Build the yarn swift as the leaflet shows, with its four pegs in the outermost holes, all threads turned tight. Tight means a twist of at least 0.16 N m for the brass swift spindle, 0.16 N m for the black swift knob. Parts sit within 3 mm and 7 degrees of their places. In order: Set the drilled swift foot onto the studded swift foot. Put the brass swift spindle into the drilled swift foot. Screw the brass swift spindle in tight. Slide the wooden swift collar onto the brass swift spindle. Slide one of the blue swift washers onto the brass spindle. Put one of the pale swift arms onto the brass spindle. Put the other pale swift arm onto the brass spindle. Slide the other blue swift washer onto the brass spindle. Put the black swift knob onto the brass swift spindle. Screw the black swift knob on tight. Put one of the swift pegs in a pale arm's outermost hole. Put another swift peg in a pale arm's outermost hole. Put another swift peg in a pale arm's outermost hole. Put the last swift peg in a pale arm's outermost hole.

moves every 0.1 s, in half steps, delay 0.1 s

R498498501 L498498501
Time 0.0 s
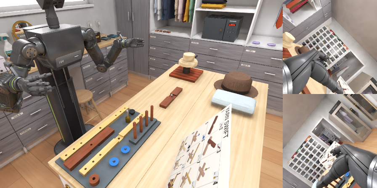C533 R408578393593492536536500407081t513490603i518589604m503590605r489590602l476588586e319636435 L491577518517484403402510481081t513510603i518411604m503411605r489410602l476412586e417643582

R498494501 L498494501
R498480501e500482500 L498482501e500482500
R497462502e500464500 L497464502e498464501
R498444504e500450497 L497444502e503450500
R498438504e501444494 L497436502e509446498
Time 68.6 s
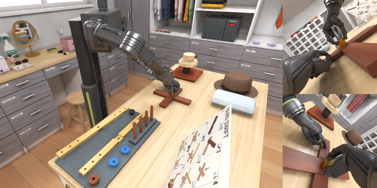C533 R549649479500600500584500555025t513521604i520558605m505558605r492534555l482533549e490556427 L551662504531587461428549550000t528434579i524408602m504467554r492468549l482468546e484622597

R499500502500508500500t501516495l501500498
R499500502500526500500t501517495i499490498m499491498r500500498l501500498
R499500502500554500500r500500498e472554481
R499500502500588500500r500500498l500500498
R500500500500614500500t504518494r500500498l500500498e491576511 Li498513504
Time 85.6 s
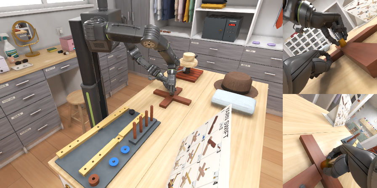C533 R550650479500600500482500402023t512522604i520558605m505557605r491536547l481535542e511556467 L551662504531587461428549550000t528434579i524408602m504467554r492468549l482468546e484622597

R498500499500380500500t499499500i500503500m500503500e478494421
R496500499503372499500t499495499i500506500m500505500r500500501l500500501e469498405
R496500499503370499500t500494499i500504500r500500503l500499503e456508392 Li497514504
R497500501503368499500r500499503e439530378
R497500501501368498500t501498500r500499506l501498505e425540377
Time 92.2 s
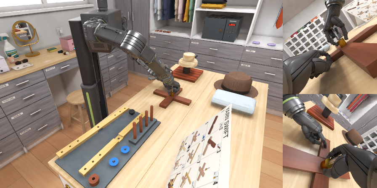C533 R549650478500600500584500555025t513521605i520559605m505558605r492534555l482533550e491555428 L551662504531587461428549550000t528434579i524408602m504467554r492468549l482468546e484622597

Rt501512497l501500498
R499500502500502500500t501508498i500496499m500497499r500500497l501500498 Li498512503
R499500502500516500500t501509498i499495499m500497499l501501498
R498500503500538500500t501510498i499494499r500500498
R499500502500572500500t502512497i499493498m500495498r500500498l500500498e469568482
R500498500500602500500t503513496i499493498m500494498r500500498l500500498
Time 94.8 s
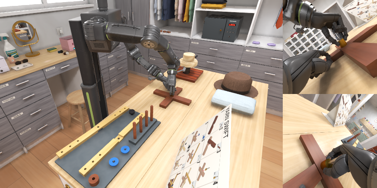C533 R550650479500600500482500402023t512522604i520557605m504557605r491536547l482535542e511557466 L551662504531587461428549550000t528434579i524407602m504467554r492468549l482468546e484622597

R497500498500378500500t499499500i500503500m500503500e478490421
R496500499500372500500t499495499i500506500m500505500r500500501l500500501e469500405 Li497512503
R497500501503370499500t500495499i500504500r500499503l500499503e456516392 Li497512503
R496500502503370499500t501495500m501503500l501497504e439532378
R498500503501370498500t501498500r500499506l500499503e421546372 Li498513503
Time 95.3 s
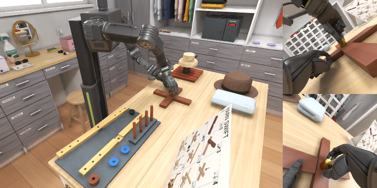C533 R550650478499600499554500416032t511517604i520562605m504561605r491535548l482535543e507554451 L551662504531587461428549550000t528434579i524408602m504467554r492468549l482468546e484622597

R499498502501368498500l501498503e412546380
R499498497502368497500t500501500e419534404
R501498496502370497500r500500502l501499502e438506431
R499498497502378497500e464484460
R500498500502392497500r500500501l500500501e499466494
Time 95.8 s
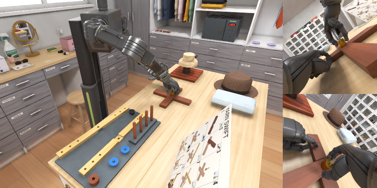C533 R549651479498600499600502507036t512515604i520563605m505563605r491533554l482532548e491561429 L551662503531587461428549550000t528434579i524408602m504467554r492468549l482468546e484622597

R502496501502426497500l500500501 Le504500498
R503496499
hold
Rl500501501
Li499513504
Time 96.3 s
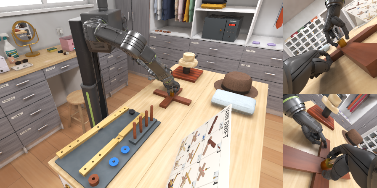C533 R550651479500600500584500555036t512515604i520563605m505563605r492533555l482532549e491556428 L551662504531587461428549550000t528434579i524408602m504467554r492468549l482468546e484622597

Rt500502500i500498500m500498500
Rt500508500i500492500m500493500
Rt500504500i500496500m500497500
Rt501506500i499498500m500498500l500500499
Rt501511498i499496499m500496499r500500498l500500498
Rt502519495i499491498m500492498l501500498
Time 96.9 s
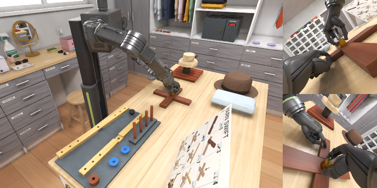C533 R550650478500600500584500555026t512520604i520559605m505559605r492533555l482533550e491555428 L551662504531587461428549550000t528434579i525408602m504467554r492468549l482468546e484622597

R499498502500502500500r500500497l501500498
R499498502500516500500t502517495i499490498m500492498l501501498
R498500503500538500500r500500498 Li498513504
R499500502500572500500t502518494m499492497r500500498l500500498
R500500500500602500500r500500498l500500498e477576495
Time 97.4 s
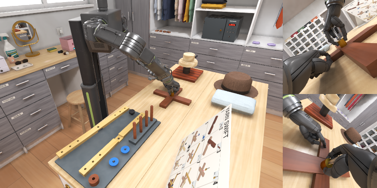C533 R550650479500600500588500547021t512523604i520557605m506557605r492533552l482534547e489558427 L551662504531587461428549550000t528434579i524408602m504467554r492468549l482468546e484622597

R500498500500622500500
R502498501498630499500r500500498l500500498e523560541 Li498512503
R502498501498632499500e540548560
R501500503498632499500e564516581
R499500504500632500500t505518494m500493498r500501499l500501499e591458603 Li498513504
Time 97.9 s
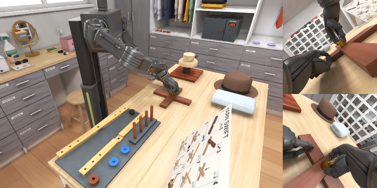C533 R550650478499600500594501465021t511523604i520556605m505556604r492533549l482534544e489573430 L551662504531587461428549550000t528434579i524407602m504467554r492468549l482468546e484622597

R501500503497632501500e605416629
R501498498496632499500e594412638
R502498497494630501500e570434634
R502498497497624501500i498491497r500501499e547462617 Li499512503
R504498498498610499500e528476595
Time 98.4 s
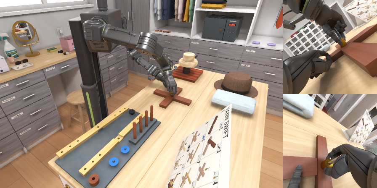C533 R549651479500600501524501403021t511523604i521556605m505556604r492534548l482535543e507561455 L551662504531586461428549550000t528434579i524407602m504467554r492468549l482468546e484622596

R503498499498574499500
R503498499500538500500 Li497513503
R501498498
R501498498500504500500
Rt507518494r500501499
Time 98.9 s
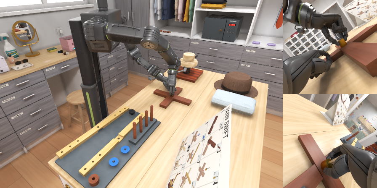C533 R550650479500600500474500403021t511523604i520556605m505556605r492535547l482535543e511558467 L551662504531587461428549550000t528434579i525407602m504467554r492468549l482468546e484622597

R501498498500498500500t505514496i499493498m500495498 Li498514504
R499498497500484500500t502505499i500498499m500498499r499500500
R499498497500466500500t499499500i500501500m500501500r500499501e503482499
R499500497500434500500t499499500i500501500m500501500
R499500497500406500500t499499500i500502500m500502500e491480456
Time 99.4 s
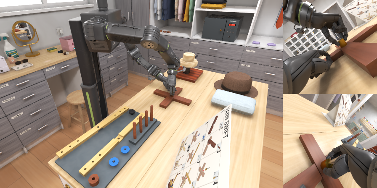C533 R550650479500600500482500402023t512521604i520557605m504556605r491535547l482535543e511557466 L551662504531587461428549550000t528434579i524408602m504467554r492468549l482468546e484622597

R497500498500388500500t500498500i500503500m500503500e480498425
R497498501501382498500t500495500i500505500m500505500r500500501l500500501 Li497514504
R497500501501382498500t501495500m500505500r500500503l500499503e467500411
R496500502503380499500m501504500r500499503l500499502e453518397
R496500502502380501500t501499500i500502500r500499505l501499504e435536381
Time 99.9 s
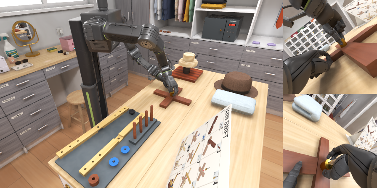C533 R550650478500600500556500417033t511516604i520562605m504562605r492535549l482534544e508554453 L551662504531587461428549550000t528434579i524408602m504467554r492468549l482468546e484622597

R497498501501382498500e422546382
R498500499501388498500r500500503l501499503e421548398
R499498497501402496500r500500502l500499502
R501498496499432497500
Rr500500501l500500501
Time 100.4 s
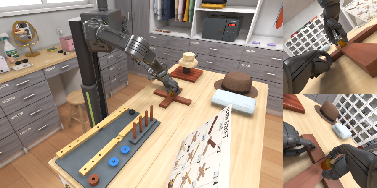C533 R549651479499600500599501487036t512515604i520564605m505564605r492534554l482533549e493561431 L551662503531587461428549550000t528434579i524408602m504467554r492468549l482468546e484622597

hold
hold
hold
Rt500502500i500498500m500498500
Rt500508500i500492500m500492500
Rt500504500i500496500m500496500
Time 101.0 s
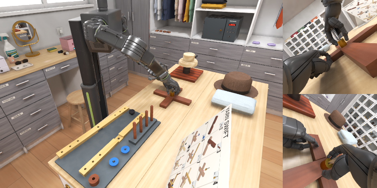C533 R550650478500600499600500502036t512515604i520564605m505563605r492534555l482533550e491561429 L551662503531587461428549550000t528434579i524408602m504467554r492468549l482468546e484622597

Rt501511498i499495499m500496499r500500499
Rt503525492i498489497m499490496r500500498l500500498
Rt505538482i497481494m499482492
R499498502501502498500t505537480i498480493m499482492r500500497l501500498
R502498501500516500500t506537480i498479493l501501498
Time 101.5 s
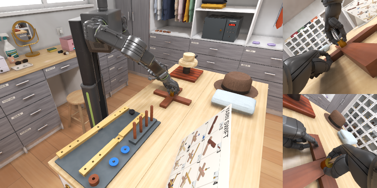C533 R549651478500600499600500502021t512524604i520558605m505557604r492534554l482533549e491561429 L551662503531587461428549550000t528434579i524408602m504467554r492468549l482468546e484622597

R502498501500534500500t506537480m500482493r500500498
R502498501500564500500r500500498l500500498
R502498501500590500500t507538479m500483492r500500498l500500498 Li499513504
R502498501500602500500t508537480i496481493r500500498e532538550
R502498501500596500500t509534483i496484494m498484493r500500498l500500498e538524556
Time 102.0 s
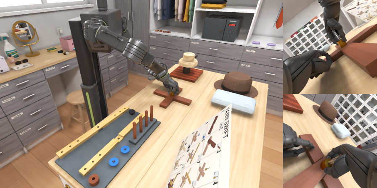C533 R549650478500600500596500471019t509524604i522556605m506556604r492534550l482533546e493565432 L551662503531587461428549550000t528434579i524408602m504467554r492468549l482468546e484622597

R502498501498566499500t510532485i496486495m498486494l500501498
Rt511529487i496487496m498487495r499501499
R500498500t511528488i496488496m499488495r499501499
R500498500500504500500t511527489m499489495
Ri497488496r500501499l500501500
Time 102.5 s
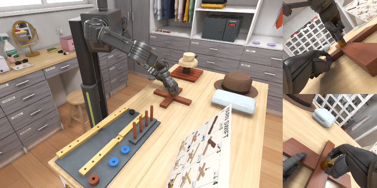C533 R550650479500600500574500433020t509524604i521556605m505556604r492534548l482534543e498568439 L551662504531587461428549550000t528434579i525407602m504467554r492468549l482468546e484622597

hold
R500498500500498500500t507522492i498489497m500492497
R500498500500486500500t502508498i499496499m500497499 Li498513503
R500500500500470500500t500499500i500501500m500501500r500499500l500499500
R500500500500442500500t500499500i500501500m500501500e484476470
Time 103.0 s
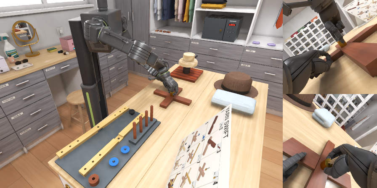C533 R550650479500600500574500433020t511523604i520557605m505556604r492535547l482535543e498568439 L551662504531587461428549550000t528434579i524407602m504467554r492468549l482468546e484622597

R500500500500420500500t500499500i500502500m500502500 Li498513503
R498500499500408500500t500499500i500502500m500503500
R496500499500414500500t500495499i500506500m500506500r500500501l501500501
R496498499500440500500t501493500m500506501l501498502 Li498514504
Ri500503500m501504501r500500504l500499504
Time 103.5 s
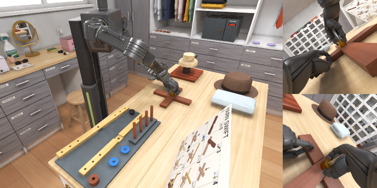C533 R550650478500600500598500482028t511519604i520560605m505560604r492534548l482534543e493563431 L551662504531587461428549550000t528434579i524408601m504467554r492468549l482468546e484622597

Rt501498500i500501500l500499503 Li498514504
hold
Rt501501500r500500502l500500501
R500500500l500500501
Rr500500502l500500501
Rt500506500i500495500m500494500r500500503l501500503
Rt500511500i500489500m500489500
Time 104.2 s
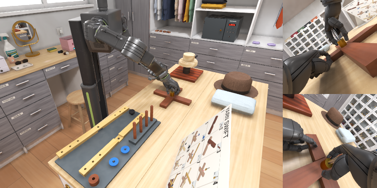C533 R550650478500600500600500495036t512515604i520563605m505563605r492534553l482533548e491562429 L551662504531587461428549550000t528434579i524408602m504467554r492468549l482468546e484622597

Rt500506499i500497499m500497499
Rt502518496i499491498m499492497r500500499l500500499 Li498514504
Rt504530487i498485495m499486493r500500497l500500498
Rt505538481i497479493m499481491
R499498502501508498500t505536481l501500498
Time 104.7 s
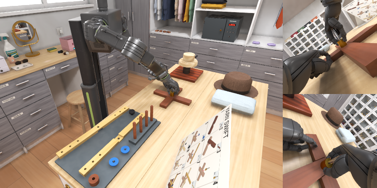C533 R549651478500600500600500495021t512523604i520558605m505556604r492534554l482533549e491562429 L551662503531587461428549550000t528434579i524408602m504467554r492468549l482468546e484622597

R501498503500520500500t505537480i497477491m499481491r500500498l501500498
R501498503500544500500t506537480r500500498
R502498501500572500500t506534483i498479492m501483492r500500498l500500498
R502498501500588500500t508537480i497478491r500500498l500500498e529530543
R502498501498592499500t509535481i496479492m504487494r500500498
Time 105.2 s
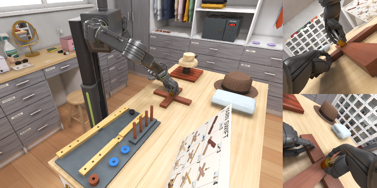C533 R549651478500600500596500473017t509525603i521556605m500552603r492534551l483533546e493565431 L551662504531587461428549550000t528434579i524407602m504467554r492468549l482468546e484622597

R502498504498574499500t510533483i496481493m501487494r500500498l500501498e533514548
R501498503498546499500t511531486i496483494m500487495r500501498
Rt513529487i498484494m500488495
Rt513528488i497486495m501489496l500501499
Rt514526490m500490496r499501499 Li498515504
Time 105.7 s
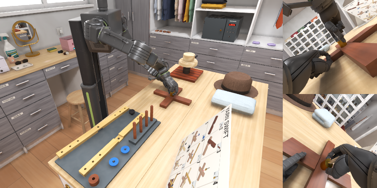C533 R550650478500600500574500433018t505525603i521555605m504554604r492534548l482534544e498568439 L551662504531587461428549550000t528434579i524407602m504467554r492468549l482468546e484622597

Rt514524491i497487496
R502498501500494500500t507513497i498493498m500495498
R502498501500480500500t499500500i500499500m501500500r501499501
R502500501500456500500t499500500i500501500m500501500
R499500502500428500500t500500499i500502500m500502500e480474465
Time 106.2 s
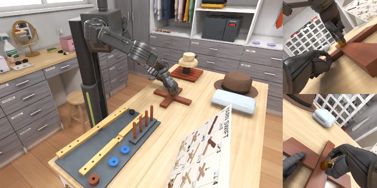C533 R550650478500600500575499434019t506523604i521555605m505554604r491535547l482535543e497568438 L551662504531587461428549550000t528434579i524408602m504467554r492468549l482468546e484622597

R497500501500412500500t500500499i500503500m500502500
R497498501500408500500t500499499i500503500m500503500
R497498501500426500500t503492500i500507500m500509500r500500502l500499503
R497498501500456500500t506491501r499501504
Rt506495501i499503500m500504500r499500504l501498503
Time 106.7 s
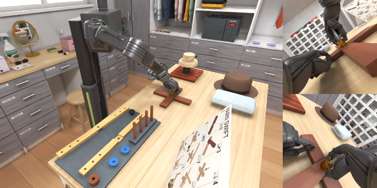C533 R550650478500600499598500482026t506520603i521559605m505558605r493534548l482535543e492563430 L551662504531587461428549550000t528434579i524408602m504467554r492468549l482468546e484622597

Ri499501500l500499504
Rr500500502
Rt501501500r500500502
Rt501506500i500495500m500496500r500500503l500500502
Rt501512500i500489500m500490500
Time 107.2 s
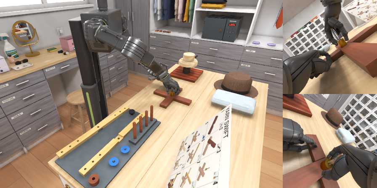C533 R550650478500600500600500495037t512514604i520564605m505563605r492534553l482533548e491562429 L551662504531587461428549550000t528434579i524408602m504467554r492468549l482468546e484622597

Rt501505500i500498500m500499500
Rt501517496i499492498m500492498r500500499l501500499
Rt503530487i498486495m500487494r500500497l501500498
Rt505538480i497480493m500481492
R500500500500508500500m500484493l501500498
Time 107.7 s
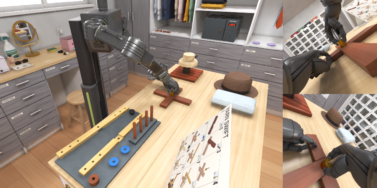C533 R549650478500600500600500495021t513523604i520557605m505557604r492534554l482533549e491562429 L551662504531587461428549550000t528434579i524408602m504467554r492468549l482468546e484622597

R502498501500520500500t505537480i497479492m499482492r500500498l501500498
R502498501500544500500r500500498
R502498501500572500500r500500498l500500498
R502498501500588500500r500500498l500500498e527532542
R501498498500594500500
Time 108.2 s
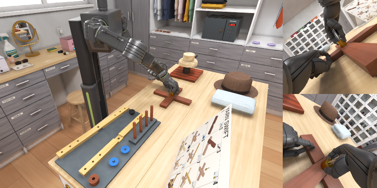C533 R550650479500600500598500480020t510524604i519556605m505556604r492534551l483533547e493565432 L551662504531587461428549550000t528434579i524408602m504467554r492468549l482468546e484622597

R499498497500576500500t512536481i498482494r500500498l500501498e529514543
R498498496499546502500t514535482i498484494m499483492r500501498
Rt516533484i498486495m499483493
Rt517531486i497488496m499484494l500501499
Rt518529487i496489496m499485494r499501499
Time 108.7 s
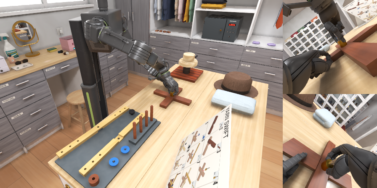C533 R550650479500600500574500433018t504525603i521553604m505557604r492535548l482534544e498568439 L551662504531586461428549550000t528434579i525408602m504467554r492468549l482468546e484622597

Rt518527488i496490496m499486494
Rt509514496i498494498m499493497
R500496500t498500500i501498500m500501500r501499501e507492507
R502488501t498499500i501499500m501502501e510476507 L497502505
R500476500i501500500m501503501e511466505 L493494507
